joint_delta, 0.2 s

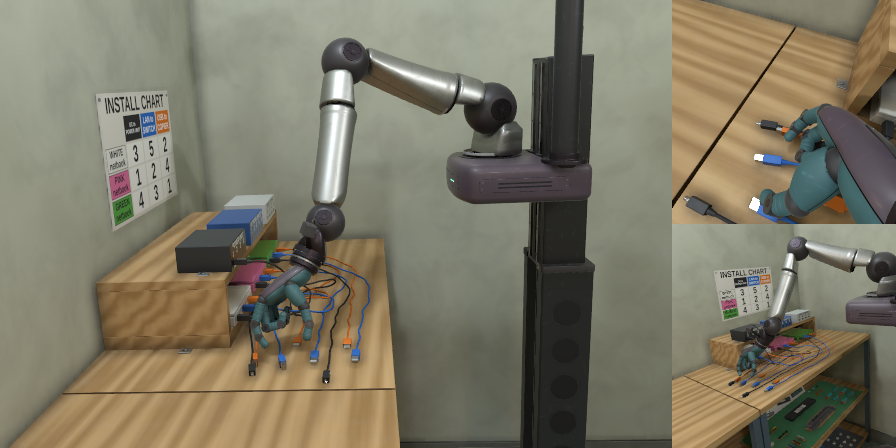R joints -16 71 25 92 23 -20 1, 502 382 44, -17 49 -86, 98 7 -16, 43, tips 16 6 123, 15 85 121, 6 44 74, -10 40 66, -22 39 59. Torso joints 848. Base. Camera 341 1432 496, 5 -97 -22, -100 -4 -5

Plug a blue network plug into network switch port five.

R539518524505427482487486t500510484i501491486m500500500r500500500l500500500 B500500500
